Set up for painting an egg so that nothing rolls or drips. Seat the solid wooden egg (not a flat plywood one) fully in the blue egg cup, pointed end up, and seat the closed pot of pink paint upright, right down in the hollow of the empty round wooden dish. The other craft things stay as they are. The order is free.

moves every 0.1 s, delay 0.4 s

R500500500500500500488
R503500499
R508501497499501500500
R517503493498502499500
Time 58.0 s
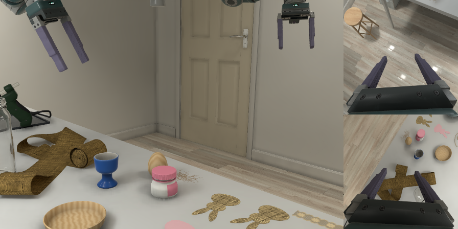C513 R449519450542591499470512405080e399476499 L599512530492586450402504521080e559465593

R528505489497504499500
R538507484496504499500
R546508481496504499500
R550509479496505498500
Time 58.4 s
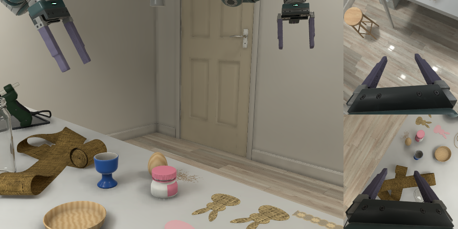C513 R452519448543590497469511406068e400478498 L599512530492586450402504521080e559465593

R551510479496505498500e543525482
R549509481496505498500e553527491
R546508483496505499500e555523498
R537506485496505499500e547515502
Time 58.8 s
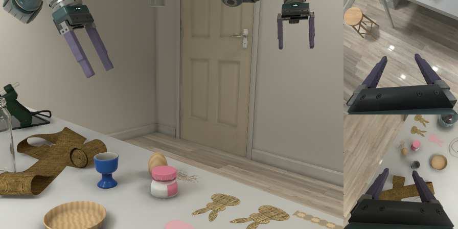C513 R469523441543590490464507407068e409484488 L599512530492586450402504521080e559465593

R530505488496504499500e539510505
R521504491497503499500e528506506
R514503494497503499500e519503506
R507501497e510501505
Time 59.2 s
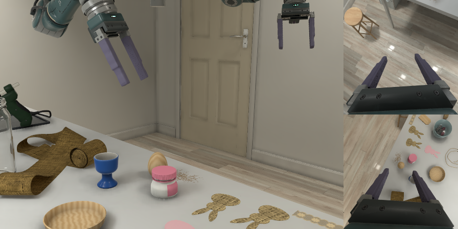C513 R487526434544588482457503410068e429493486 L599512530493586450402504521080e559465593

hold
hold
hold
R500500500
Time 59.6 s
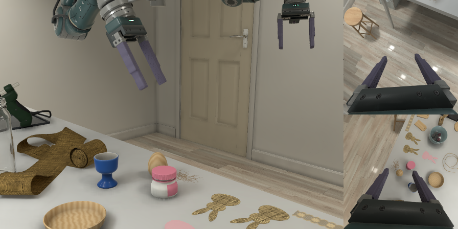C513 R494527431544587477454500411068e438495488 L599512530492586450402504521080e559465593

R500502500 L500502500
R500508500e500508500 L500508500e500508500
R500516500e500517500 L500516500e500516500
R500522500e500522500 L500522500e500522500
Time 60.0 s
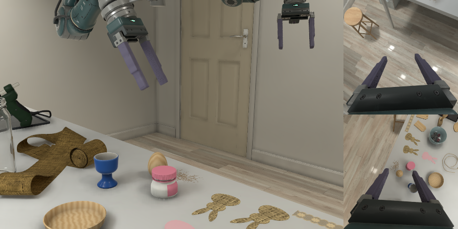C513 R494527431544587477454500411068e438495488 L599512530492586450402504521080e559465593

R500526500e500522502 L500526500e499524499
R500526500e499522502 L500526500e499523499
R500523500e500522501 L500523500e500522500
R500521500e500522500 L501521500e500521500
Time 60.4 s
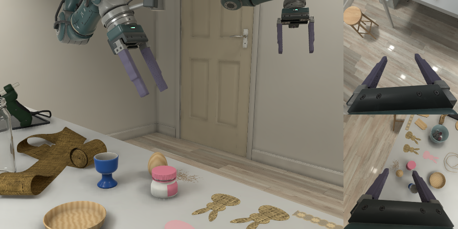C513 R494533431544587477454500411068e438500488 L599518530492586450402504521080e559471593

R500521500e500522500 L500521500e500522500
R500522500e500522500 L500522500e500522500
R500521500e500522499 L500521500e500521501
R500522500e500522500 L500522500e500522500
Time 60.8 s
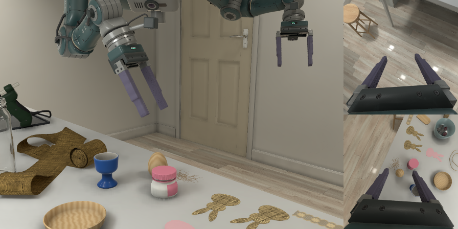C513 R494543431544587477454500411068e438509489 L599528530492586450402504521080e559480592

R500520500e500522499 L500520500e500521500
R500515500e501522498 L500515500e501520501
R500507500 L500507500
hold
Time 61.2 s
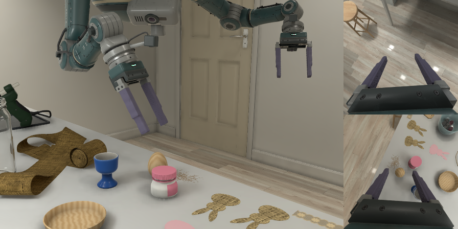C513 R494552431544587477454500411068e438518489 L599537530492586450402504521080e559489592

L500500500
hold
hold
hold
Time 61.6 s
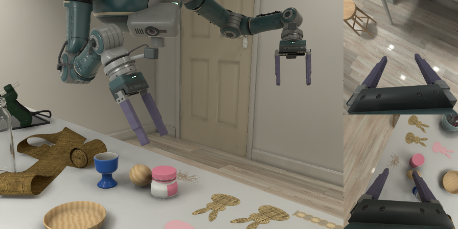C513 R494556431544587477454500411068e438524488 L599541530493586450402504521080e559494593

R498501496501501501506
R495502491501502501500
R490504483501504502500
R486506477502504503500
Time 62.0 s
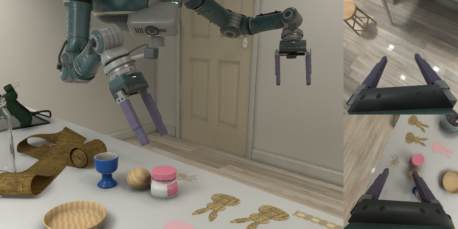C513 R494556431544587477454500411068e438524488 L599541530492586450402504521080e559494593

R485506476502505503500
R487505479502505503500
R491504486501504503500
R494503490501503503500
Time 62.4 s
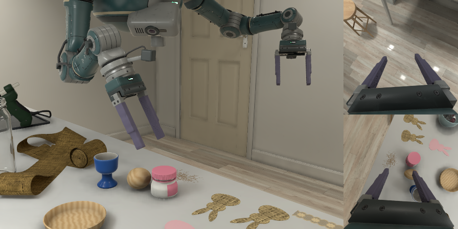C513 R490558425541588477450500413074e439523484 L599541530492586450402504521080e559494593

hold
hold
R500500500
hold
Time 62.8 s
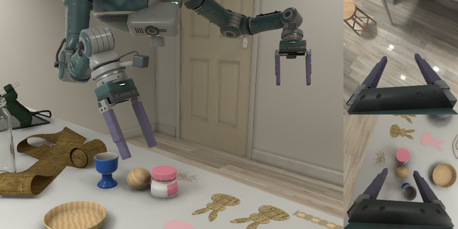C513 R486559419536590477445500416074e440522479 L599541530492586450402504521080e559494593

hold
R501506500
R501513500
R502522499500501500500
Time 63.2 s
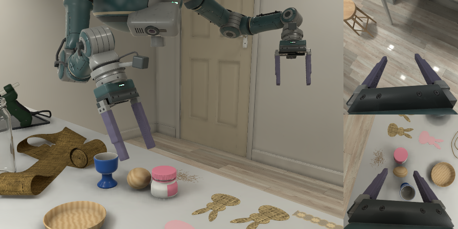C513 R486559418535591477445500416074e440522479 L599541530492586450402504521080e559494593

R503528499
R503529499500502500500e501501503
R502524499
R501516499
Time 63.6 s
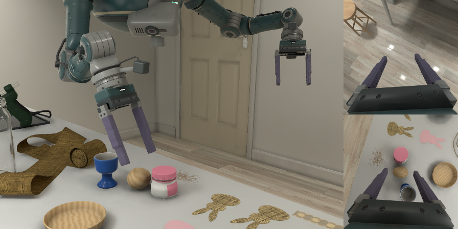C513 R487564418535591477445500417074e440522480 L599541530492586450402504521080e559494593

R501509500500501500491
R501504500
hold
hold
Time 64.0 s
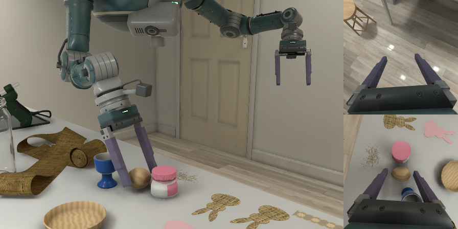C513 R488574418535591476443500418074e441522481 L599541530492586450402504521080e559494593

hold
R500500499500500500491
hold
R500500500500500500491
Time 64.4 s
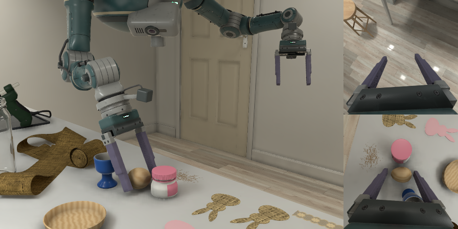C513 R488575418535591476443500418067e441522481 L599541530492586450402504521080e559494593

hold
hold
R500497500
R500494500500499500491
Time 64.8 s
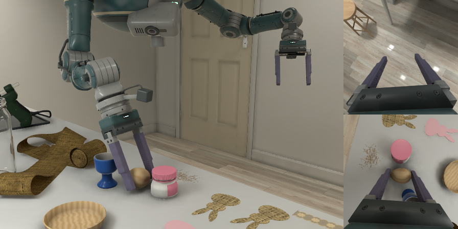C513 R488575417535591476443500418056e441522481 L599541530492586450402504521080e559494593

R500491502500498500500
R501488505500494500500
R501488513500485500500
R502490520500475500500
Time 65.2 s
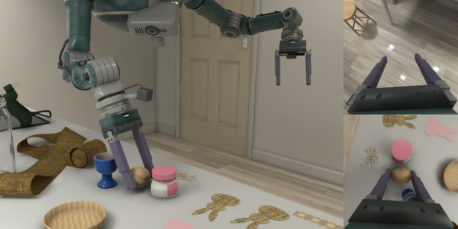C513 R488574418535591476443500418055e441522481 L599541530492586450402504521080e559494593

R503494526500468500500
R503497529500465499500
R502500527500465499500
R501502525500465500500
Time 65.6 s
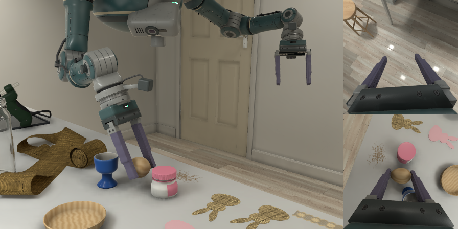C513 R488569422538591483460500408055e438522481 L599541530492586450402504521080e559494593

R501504521500465500500
R501506518501465500500
R500509513501466500500
R500510508500470500500
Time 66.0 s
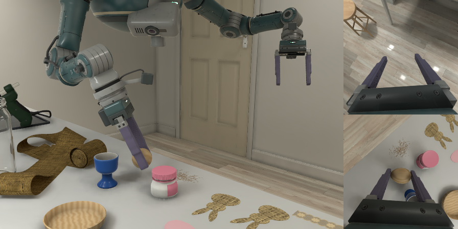C513 R489569433542591503508499400055e433520477 L599541530492586450402504521080e559494593

R499509504499479500500
R499508502500488500500
R500505501
R500503500500499500519
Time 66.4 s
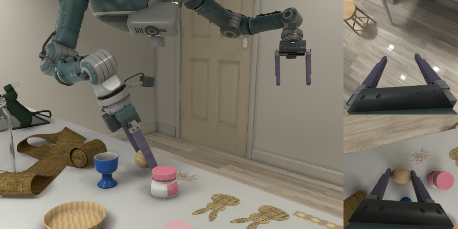C513 R489572439536591522552500415055e434517470 L599541530492586450402504521080e559494593

hold
R500501500
hold
hold
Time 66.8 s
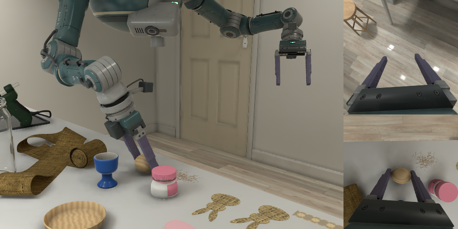C513 R489575440534590526561500421055e435517468 L599541530492586450402504521080e559494593

hold
hold
R500496500
R500490501
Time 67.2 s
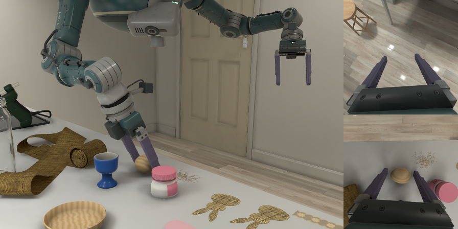C513 R489575440534591526561500421074e435517468 L599541530492586450402504521080e559494593

R500481500
R500473500
R500468500
R499469500e494495492
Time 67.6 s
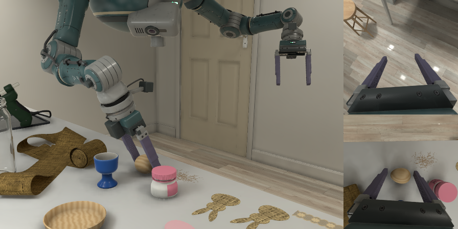C513 R489573440534591526561500421074e435517468 L599541530492586450402504521080e559494593

R500477500e494494492
R500486500e496495493
R500493500e498497497
R500498500e499499499
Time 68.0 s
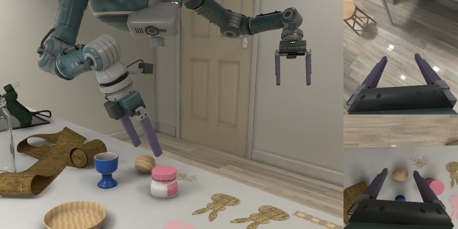C513 R489561440534591525561499421074e433515466 L599541530492586450402504521080e559494593

hold
hold
R500500500498498500491
R499500500496496501500
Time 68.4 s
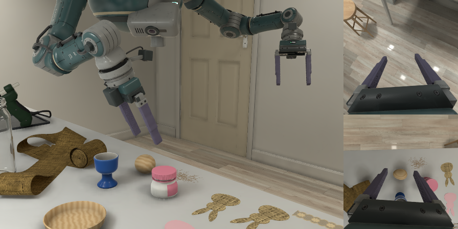C513 R489557440534591526561500421074e432514464 L599541530492586450402504521080e559494593

R499501500493493501500
R498502500490489501500
R497502500486485502491
R497502500484482503500
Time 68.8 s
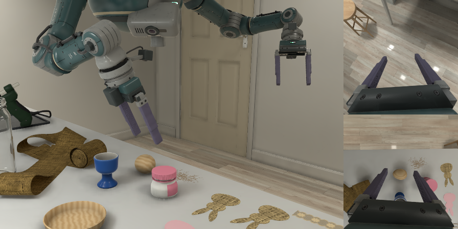C513 R489558440533591524563498422074e431514464 L599541530492586450402504521080e559494593

R497502501482481503500
R497502501482480502500
R496502501482480502500
R496502501482480503500
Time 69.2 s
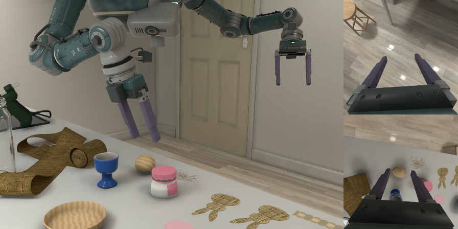C513 R488558440526596513577487437059e429513465 L599541530492586450402504521080e559494593

R496502502481480503500
R497502502481480502500
R497502502482480502500
R498501501482480503500
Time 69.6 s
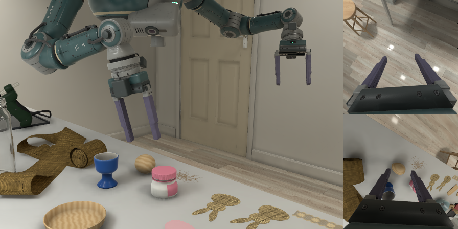C513 R486559440522597495591478466059e424512466 L599541530492586450402504521080e559494593

R498500501481480503500
R499500501482481503500
R499500500482480503500
R500500500481480502500
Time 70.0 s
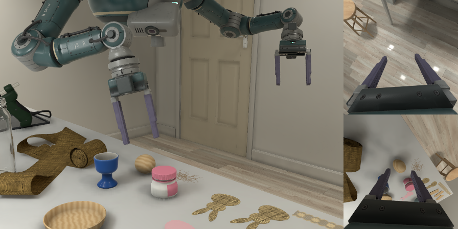C513 R485560441523594475597476500059e418510467 L599541530492586450402504521080e559494593

R500500500482480502500
R500499500483481502500
R501498499484484502500
R501499500487487502500
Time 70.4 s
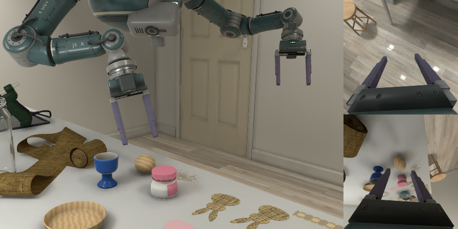C513 R485560441529586458593484532059e412508469 L599541530492586450402504521080e559494593

R500500500491491501500
R500500500495494501500
hold
R500500500499499500500
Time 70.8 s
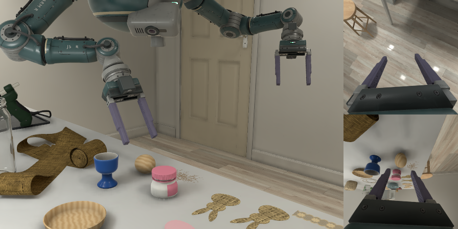C513 R485559441538577448583496555059e408505470 L599541530492586450402504521080e559494593

hold
hold
hold
R501505498
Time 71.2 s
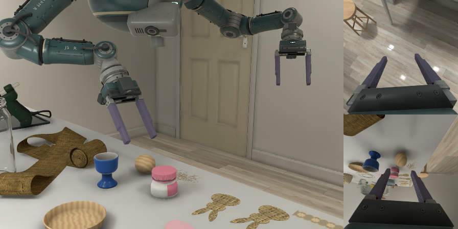C513 R485559441540575447580500560059e407504470 L599541530492586450402504521080e559494593

R502512497
R503520496
R503526496501501500500e508509503
R503526496
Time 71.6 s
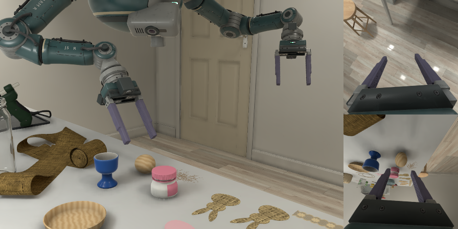C513 R485560441540574447580500560059e407504470 L599541530492586450402504521080e559494593

R503522496
R501516498
R500509500500500500491
R500504500
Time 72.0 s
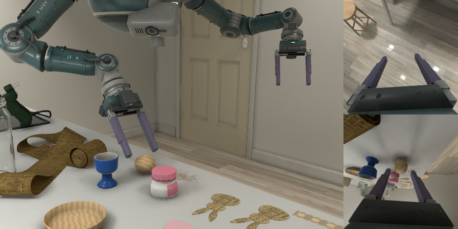C513 R486569439540575447580500559059e410508472 L599541530492586450402504521080e559494593

R501502500
R501500499500500500491
R500500500500500500491
R500500500500500500491
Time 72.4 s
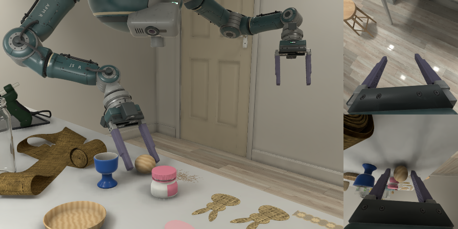C513 R487574439540575447580500559053e411510473 L599541530492586450402504521080e559494593

R500500500
hold
R500500500500500500491
hold
